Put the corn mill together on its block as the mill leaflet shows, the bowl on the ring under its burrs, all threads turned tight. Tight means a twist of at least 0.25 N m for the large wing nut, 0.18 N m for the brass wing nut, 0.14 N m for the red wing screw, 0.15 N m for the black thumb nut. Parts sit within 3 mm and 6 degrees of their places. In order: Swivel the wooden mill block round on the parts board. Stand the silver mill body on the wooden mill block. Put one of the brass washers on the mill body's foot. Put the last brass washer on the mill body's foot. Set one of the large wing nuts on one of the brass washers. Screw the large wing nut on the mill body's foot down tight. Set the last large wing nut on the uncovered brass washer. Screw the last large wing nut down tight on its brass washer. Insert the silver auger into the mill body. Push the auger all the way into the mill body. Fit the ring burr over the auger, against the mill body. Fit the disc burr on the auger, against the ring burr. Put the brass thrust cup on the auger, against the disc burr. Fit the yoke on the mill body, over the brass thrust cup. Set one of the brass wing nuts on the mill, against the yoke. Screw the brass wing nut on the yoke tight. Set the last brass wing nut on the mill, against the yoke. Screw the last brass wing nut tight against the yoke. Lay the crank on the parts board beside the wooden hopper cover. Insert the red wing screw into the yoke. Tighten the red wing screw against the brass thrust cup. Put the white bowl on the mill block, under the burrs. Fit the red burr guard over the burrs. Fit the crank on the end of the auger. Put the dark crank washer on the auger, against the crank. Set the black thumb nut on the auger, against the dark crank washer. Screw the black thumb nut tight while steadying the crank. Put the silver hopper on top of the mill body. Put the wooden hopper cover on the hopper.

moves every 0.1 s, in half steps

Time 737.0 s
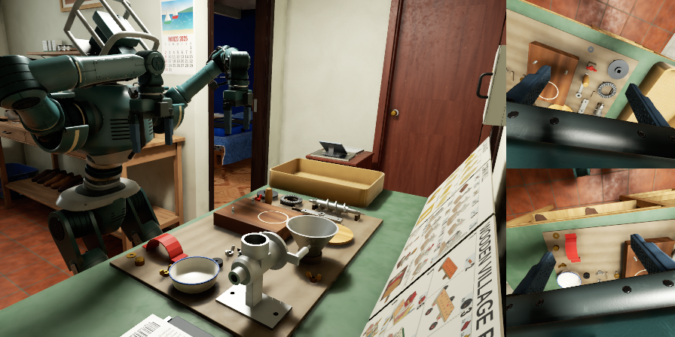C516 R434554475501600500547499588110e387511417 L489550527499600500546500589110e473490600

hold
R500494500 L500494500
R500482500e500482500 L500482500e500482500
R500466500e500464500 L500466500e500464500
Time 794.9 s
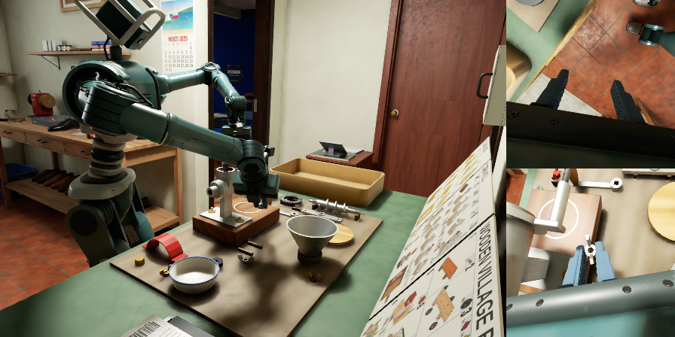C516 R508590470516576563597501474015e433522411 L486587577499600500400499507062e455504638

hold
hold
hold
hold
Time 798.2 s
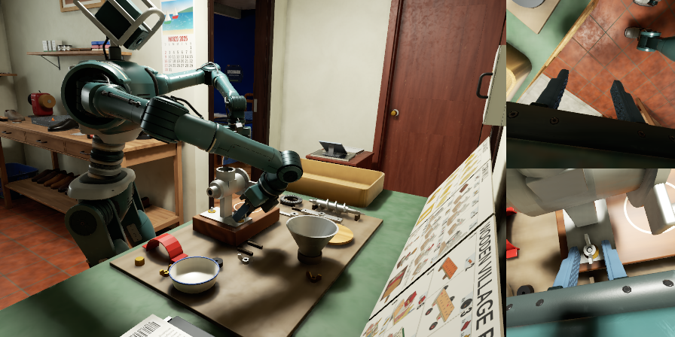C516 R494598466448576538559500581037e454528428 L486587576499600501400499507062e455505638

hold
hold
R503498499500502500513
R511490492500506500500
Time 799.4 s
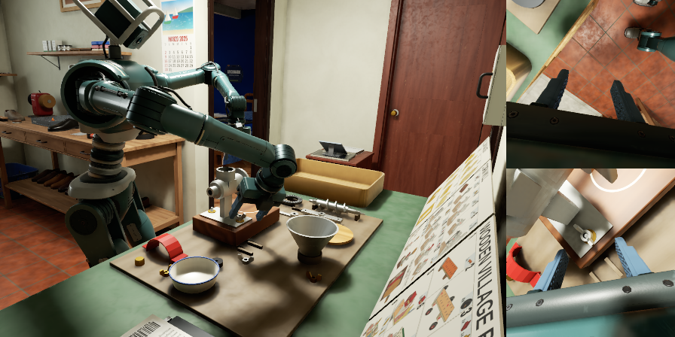C516 R497596461462582543590522537069e449523422 L486587576499600500400499507062e455504638

R502502488475554509504
R503504486475554509500
R502502488475554509504
R501502485475552509500
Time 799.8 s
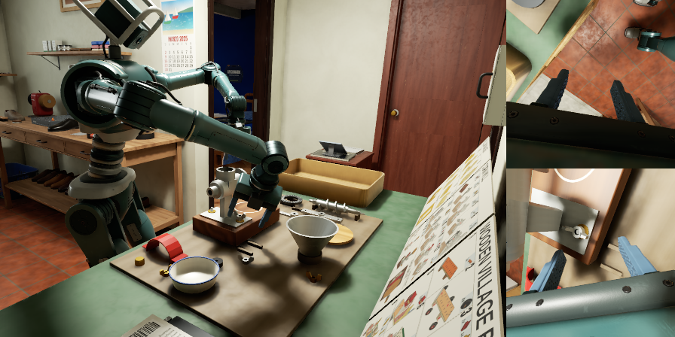C516 R498596458474588540594533490077e445520418 L486587576499600501400499507062e455504638

R501502485475552509504
R503502486473554508500e490480493 Le500502500
R501504485473554508504e493476496
R499502484475554509500e493482496
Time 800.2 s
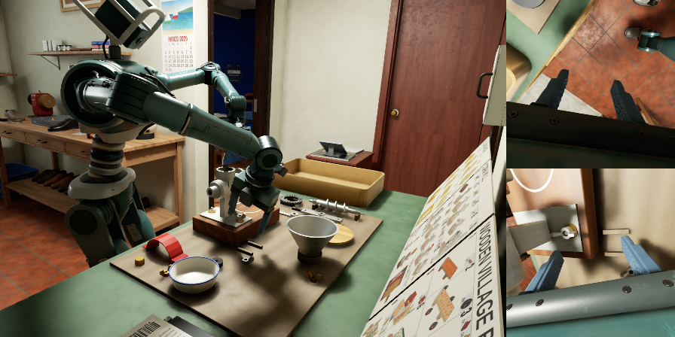C516 R498597455481593531580533450085e442516417 L486587576499600501400499507062e455504638

R498504486477550510500e494502495
R501514489483536507500
R501524494491520504500
R499518497
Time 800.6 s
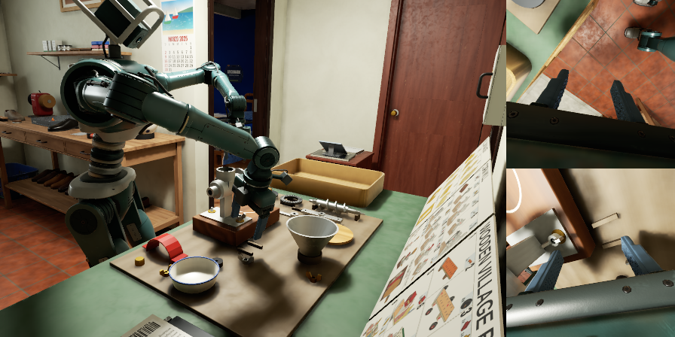C516 R498600453483595525561530427085e442517416 L486587576499600500400499507062e455504638

R500506500
hold
hold
R492500511
R483500525
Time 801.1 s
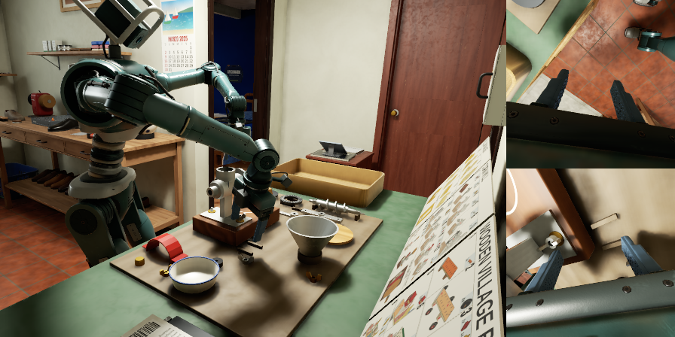C516 R498600453483595525561530426085e442517416 L486587576499600501400499507062e455504638

R489500535
R504500536
R522500536
R533500531
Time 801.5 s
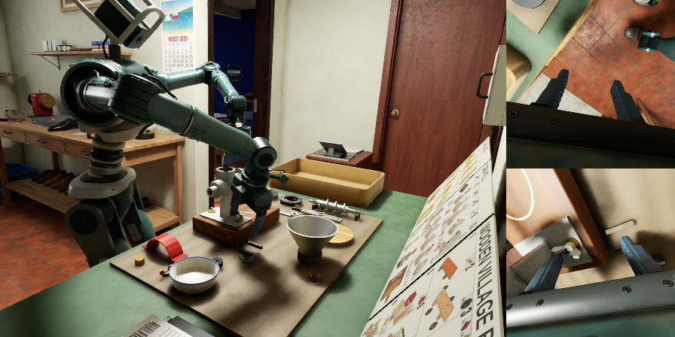C516 R496600459483595524561530427085e444517418 L486587576499600501400499507062e455504638

R543500520
R543500504
R536500487
R526500473
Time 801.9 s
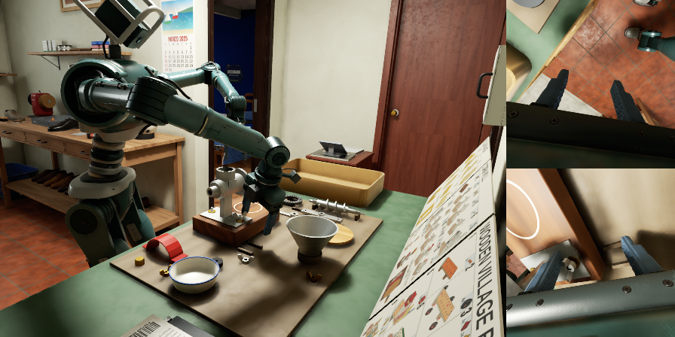C516 R505600462483595525561530427086e450519423 L486587576499600501400499507062e455504638

R512502464
R497502458
R480502460
R467500467498500499500
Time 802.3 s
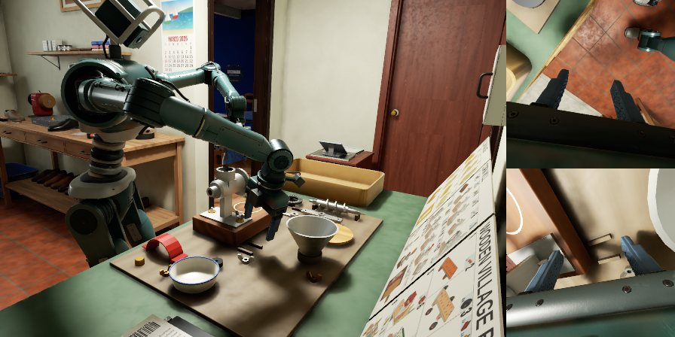C516 R505601455483595525561530426086e448519421 L486587576499600500400499507062e455504638

R459500479
R455500492
R461500509
R472500524
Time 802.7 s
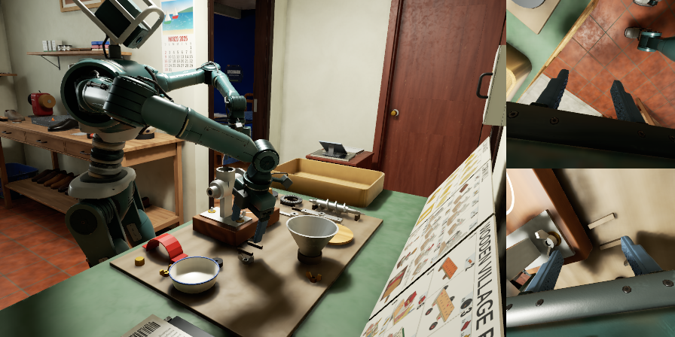C516 R498601452484596524561529426085e441518416 L486587576499600501400499507062e455504638

R484500535e504490505
R497500541
R516500542
R530500538
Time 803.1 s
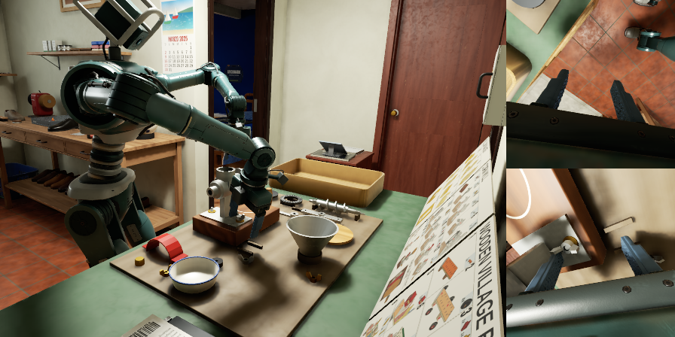C516 R497601459483596524561529426085e443517418 L486587576499600501400499507062e455505638

R541500526
R544500512
R539500494
R532500478
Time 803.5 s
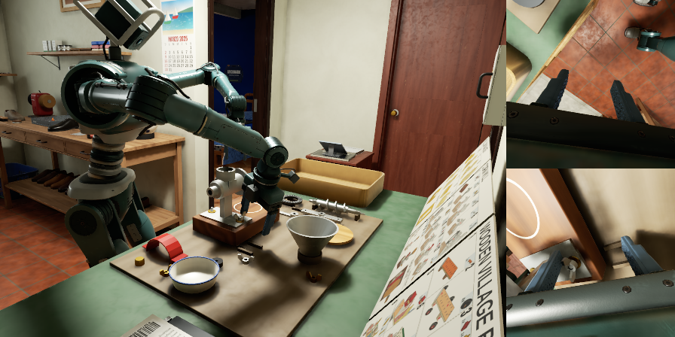C516 R504601463483596524561530426086e450518423 L486587576499600500400499507062e455505638

R519502467
R503502459
R486502459
R472500463
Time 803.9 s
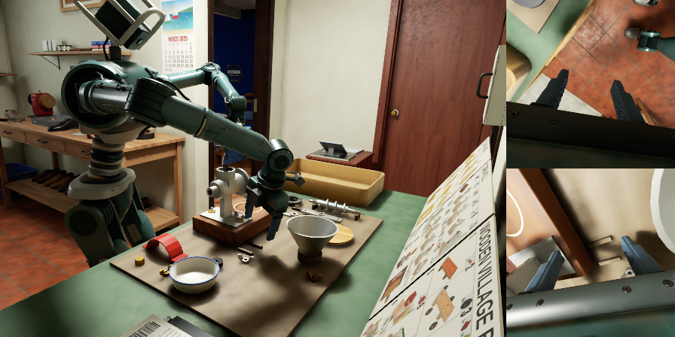C516 R506601455484596525561529426086e448519422 L486587576499600500400499507062e455505638

R462500473
R456500486
R460500504
R467500519
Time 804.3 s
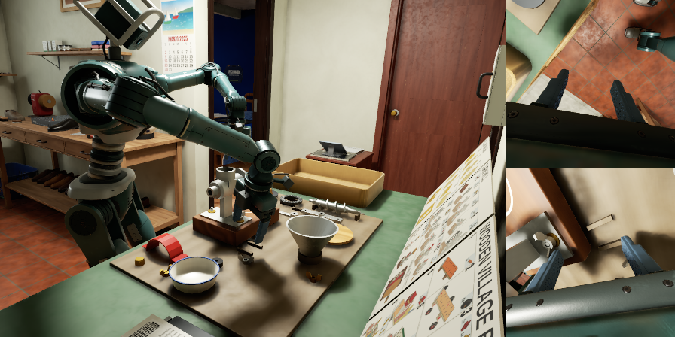C516 R498601452484596524561529426085e442518416 L486587576499600501400499507062e455505638

R479500532
R489500539
R508500540
R524500540e535494527
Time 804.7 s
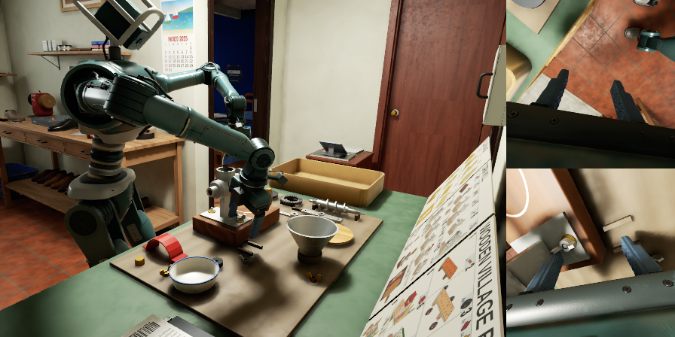C516 R496601458484596524561529426085e442518417 L486587576499600501400499507062e455505638

R538500531
R543500520
R540502501
R535500485
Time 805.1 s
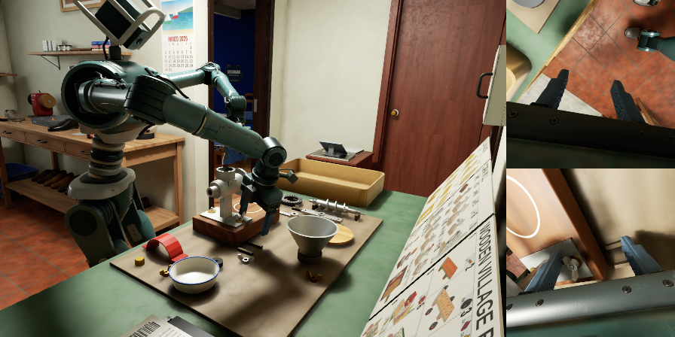C516 R504601463483595524561530427086e449518423 L486587576499600500400499507062e455505638

R525500470
R513500462
R495502457
R477502461
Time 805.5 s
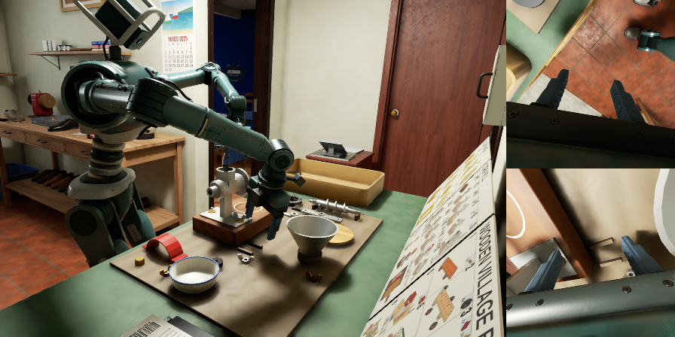C516 R506601456483596525561530426086e449519422 L486587576499600500400499507062e455505638

R466500471
R458500480
R457500496
R462500512
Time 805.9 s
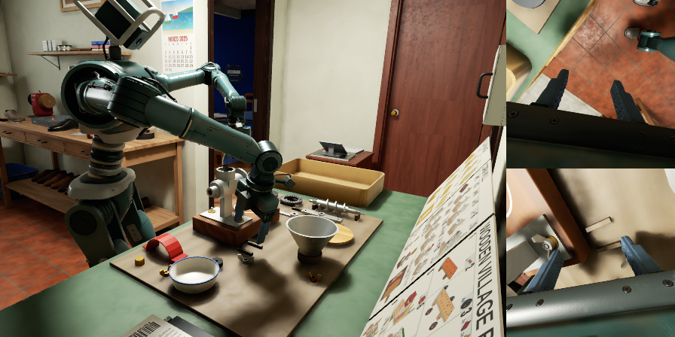C516 R499601452484596524561529426085e442519417 L486587576499600501400499507062e455505638

R473500526
R483502536
R501502541
R519500541
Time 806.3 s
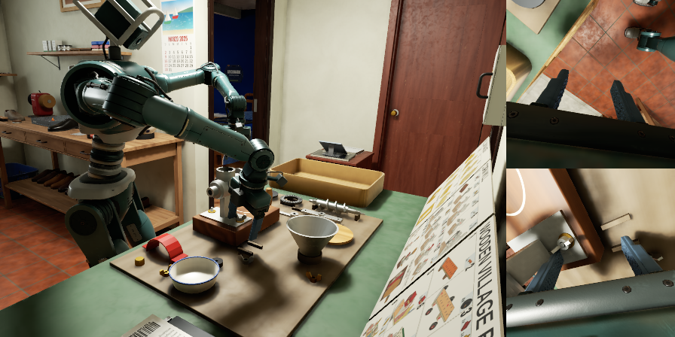C516 R496601458484596524561529426085e442518416 L486587576499600501400499507062e455505638

R534500534
R543500525e536500530
R545500510e533502528
R539500491e523504521
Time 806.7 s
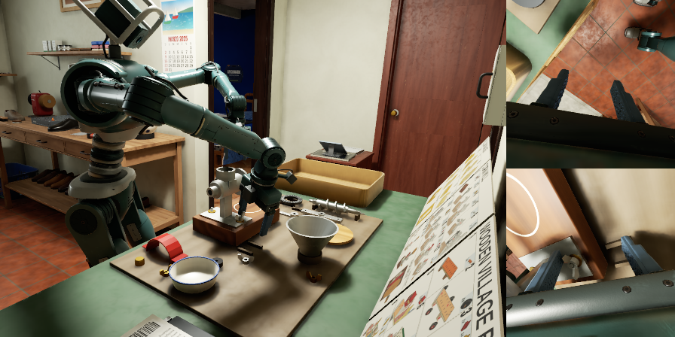C516 R502601463483596524561530426085e449519422 L486587576499600500400499507062e455504638

R528502476e509506509
R518500466e500504500
R501500460e488500489
R484500458e479498480
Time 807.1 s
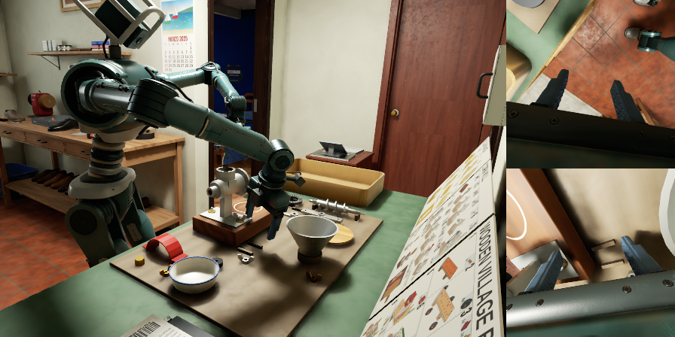C516 R507601457483596525561530426085e450520423 L486587576499600500400499507062e455504638

R469500464e471496474
R461502475e469496473
R458500489
R462500507
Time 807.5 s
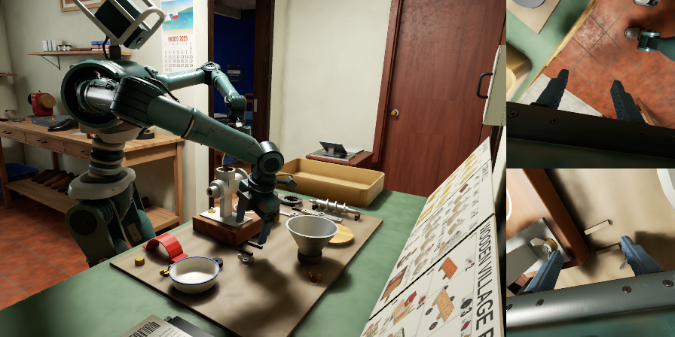C516 R500602452484596524561529426085e443519417 L486587576499600500400499507062e455504638

R470500523
R480500530
R488500523
R496498512
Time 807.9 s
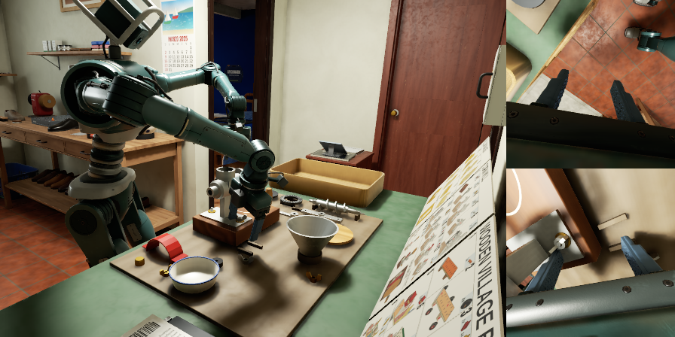C516 R496602456484596524561529426085e441518416 L486587576499600501400499507062e455504638

R502486501502498501500
R502474496503496499500
R503476495
hold
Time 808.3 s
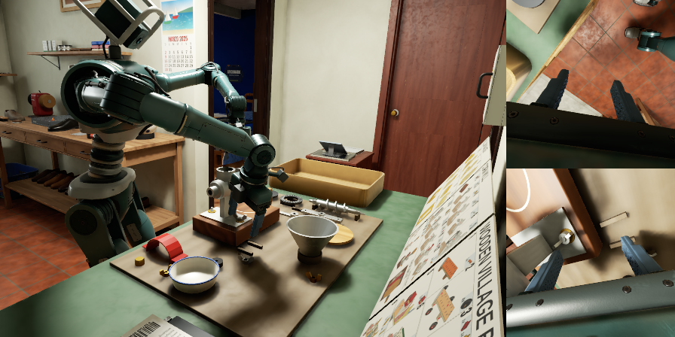C516 R496598455484596525562529427085e440517415 L486587576499600500400499507062e455504638

hold
hold
R502496505511480497494
R503492508522458493487
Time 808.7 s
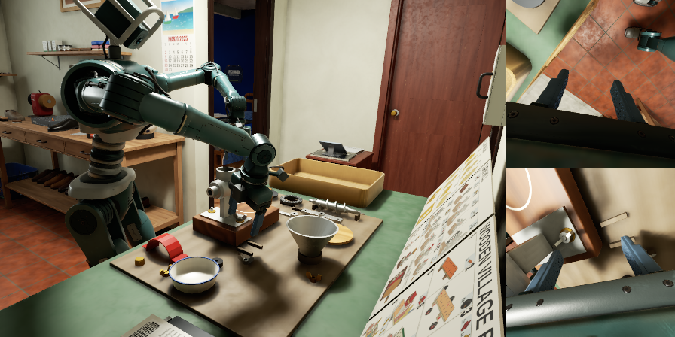C516 R496597456483595526566531431081e440517415 L486587576499600501400499507062e455504638

R504492509527448492500
R503494511530446491493
R502494513530444491500
R503494511528444490493
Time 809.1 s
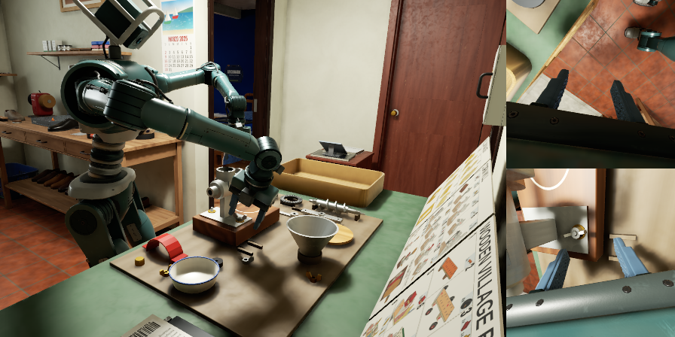C516 R497596458477590538588535468066e442521416 L486587576499600501400499507062e455504638

R503492511528444490500
R502492510530444491493e527510518
R502492510530444491500
R503492511528444490493
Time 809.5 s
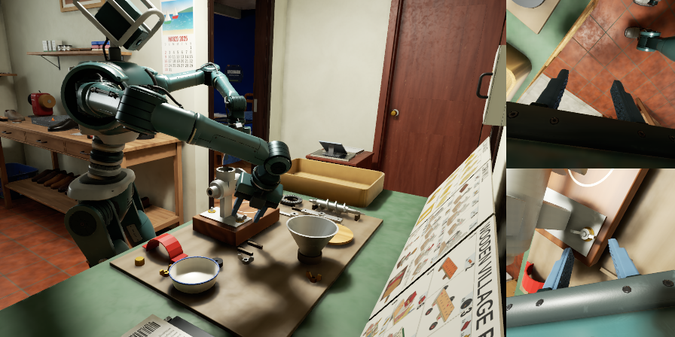C516 R497594460467583544594530513052e446523420 L486587576499600501400499507062e455505638

R502492510528444490500
R500494509530444491493
R501492507530444491500
R503492508528444490494
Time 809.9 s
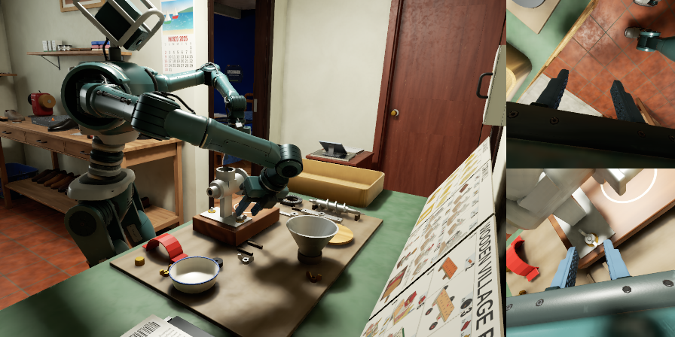C516 R498593462455577545583516554038e452527425 L486587576499600501400499507062e455505638

R501494507528444490500
R501494507527448492500
R501496503516466495500
hold
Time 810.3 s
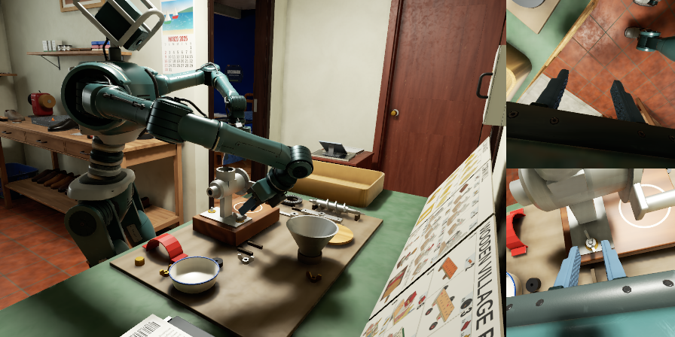C516 R498592463445573541560500580032e457529431 L486587576499600501400499507062e455505638

R498500499500498500500
hold
hold
R495510504500498500500
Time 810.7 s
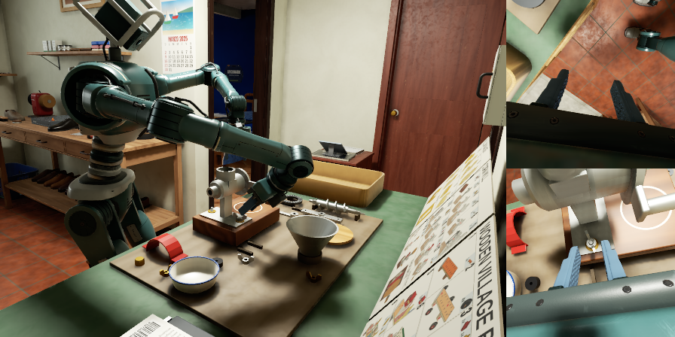C516 R498592463445573541559500581032e457529431 L486587576499600501400499507062e455505638

R488518510501496498500
R482522513
R483520511500498500500e494500495
R483520511e496502495
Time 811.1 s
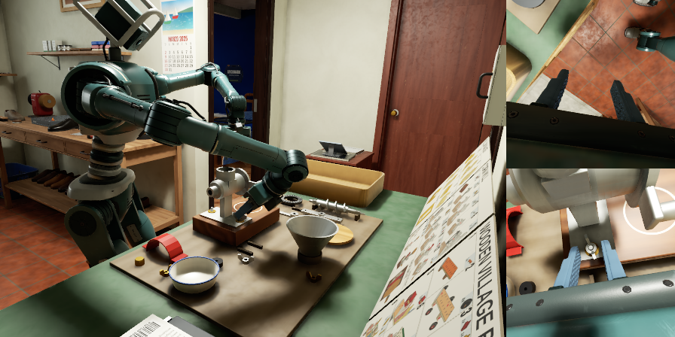C516 R495595465444573540557499582032e456530430 L486587576499600501400499507062e455505638

R485518512e496502495
R490512506
R497504501500500500469
R500502500
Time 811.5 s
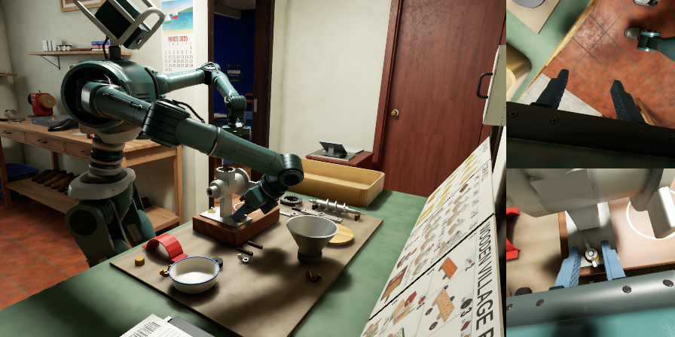C516 R493598466444573539557499582026e455531429 L486587576499600501400499507062e455505638

hold
hold
R500500500500504500500
R502500501500524500500
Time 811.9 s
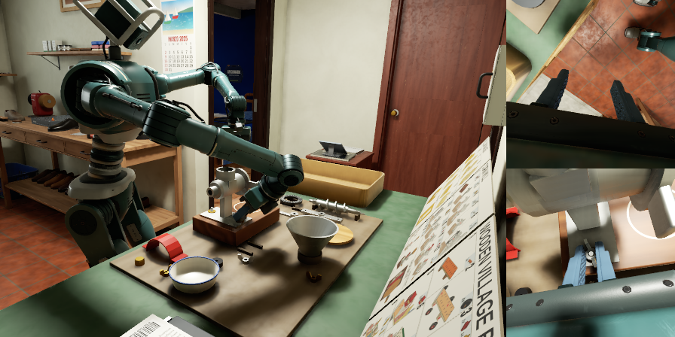C516 R493598466444573540557499582016e455531429 L486587576499600501400499507062e455505638

R503500504500544500500
R503500504501554498500
R503500504501556498500
R504500502500556500500
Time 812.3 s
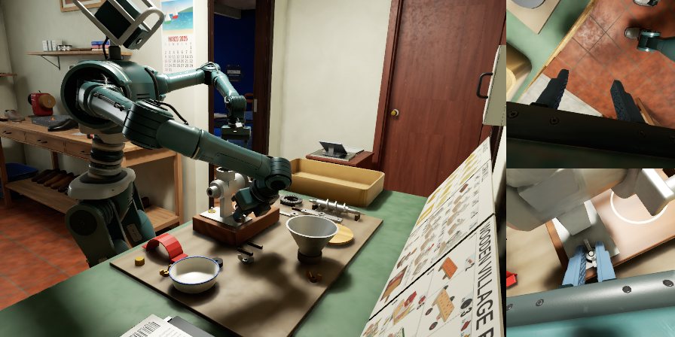C516 R493598467461573557582499557016e446530420 L486587576499600501400499507062e455505638

R504500502500554500500
R505498503502556501500
R505498503502558501500e445486462
R506498501500558500500
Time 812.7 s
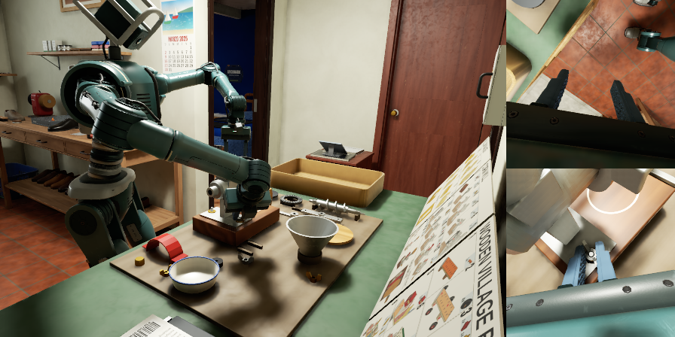C516 R494598467485572568598500522016e435529412 L486587576499600501400499507062e455505638

R504498500500554500500
R504498500500536500500
R503498499
hold
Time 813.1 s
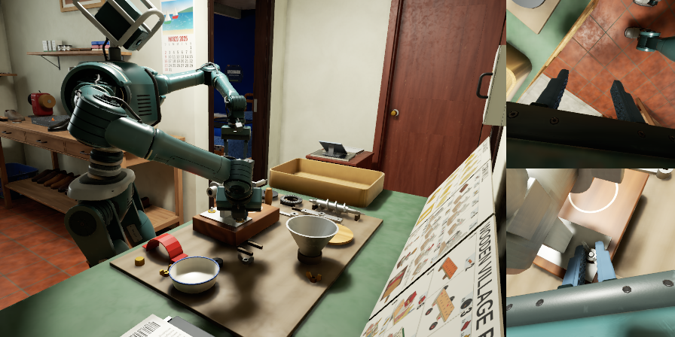C516 R494598467501572569600500497016e428527408 L486587576499600501400499507062e455505638

hold
R503498499501504498517
hold
hold
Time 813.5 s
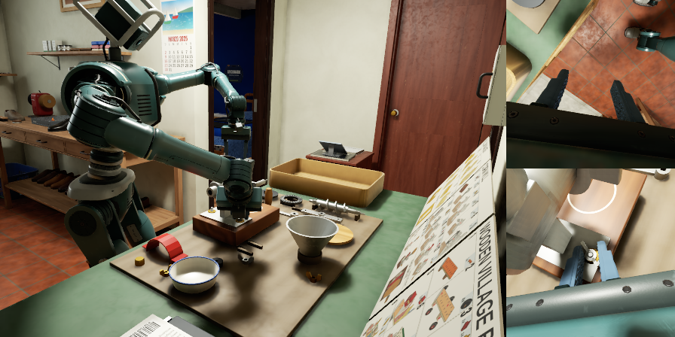C516 R495597467503572569600500496026e428527408 L486587576499600501400499507062e455505638

hold
R498502499500500500500
hold
R499494493
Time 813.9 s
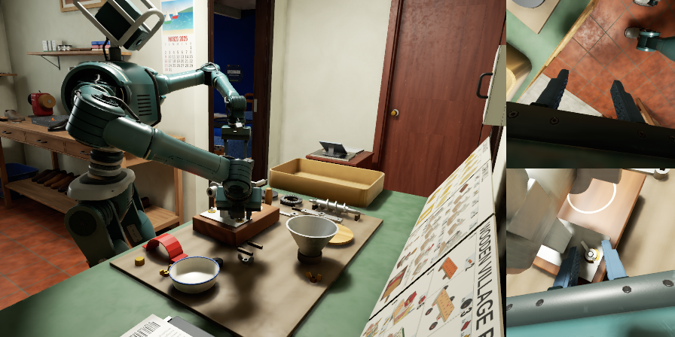C516 R494597467503572569600500496033e427527408 L486587576499600501400499507062e455505638

R499480481
R500468470
R500464466
R500472475
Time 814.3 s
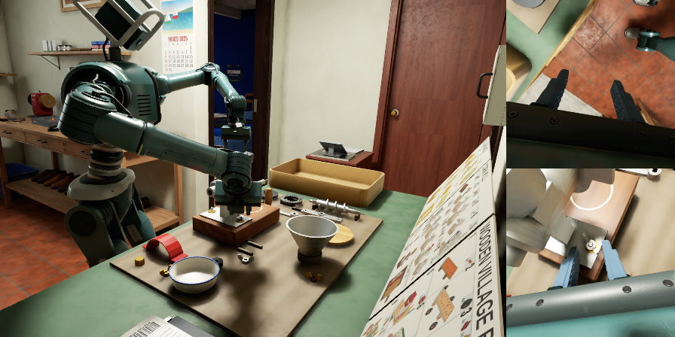C516 R494591461503572569600500496033e424526407 L486587576499600501400499507062e455505638

R499486488
R499498497
hold
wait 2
R501484480499506506500 L500472500
